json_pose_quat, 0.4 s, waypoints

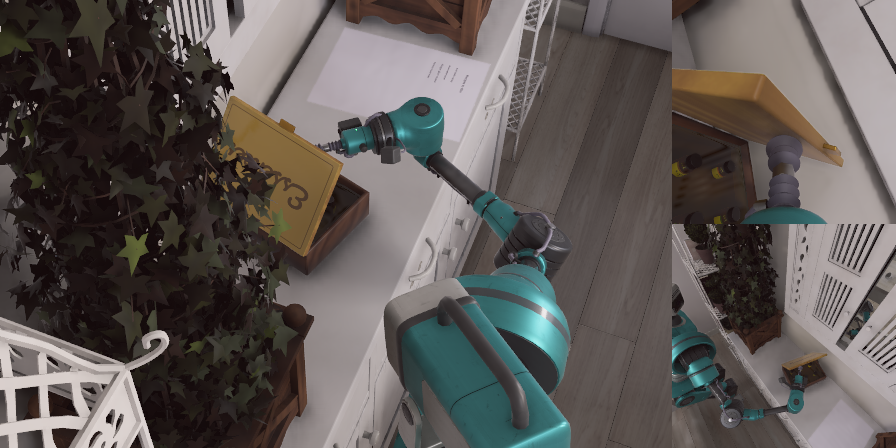R 403 -519 186, 84 54 -4, 17 -19 97, 40. Camera 29 571 1539, 18 -57 -80, -96 -29 -1
{"arm": {"position": [0.403, -0.519, 0.186], "rotation": [0.253, 0.421, 0.584, 0.646], "gripper": 0.040}}

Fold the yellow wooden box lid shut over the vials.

{"arm": {"position": [0.416, -0.582, 0.135], "rotation": [0.307, 0.533, 0.564, 0.551]}}
